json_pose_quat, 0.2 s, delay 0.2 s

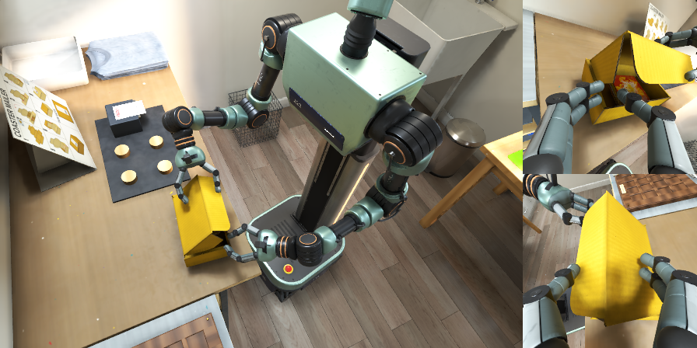R 455 -89 159, 14 76 -64, 95 -28 -12, 86, tips 0 -52 145, 12 51 147, -12 51 146. L 456 81 114, 63 -70 -34, -62 -71 34, 19, tips 0 19 145, 12 -16 146, -12 -19 147. Base. Camera 666 412 1028, -39 -43 -82, -81 58 7
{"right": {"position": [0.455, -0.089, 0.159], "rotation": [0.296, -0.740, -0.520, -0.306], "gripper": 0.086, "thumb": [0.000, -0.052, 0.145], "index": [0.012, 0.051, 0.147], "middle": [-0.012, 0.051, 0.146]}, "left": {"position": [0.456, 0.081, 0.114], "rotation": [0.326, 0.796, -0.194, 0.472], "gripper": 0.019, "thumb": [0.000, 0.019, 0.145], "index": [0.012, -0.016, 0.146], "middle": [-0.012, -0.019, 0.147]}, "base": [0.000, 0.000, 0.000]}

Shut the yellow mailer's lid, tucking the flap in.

{"right": {"position": [0.457, -0.088, 0.151], "rotation": [0.253, -0.728, -0.541, -0.336], "gripper": 0.071, "thumb": [0.000, -0.044, 0.145], "index": [0.012, 0.043, 0.146], "middle": [-0.012, 0.044, 0.146]}, "left": {"position": [0.431, 0.158, 0.139], "rotation": [0.327, 0.795, -0.194, 0.473], "gripper": 0.026, "thumb": [0.000, 0.022, 0.145], "index": [0.012, -0.020, 0.146], "middle": [-0.012, -0.022, 0.147]}}
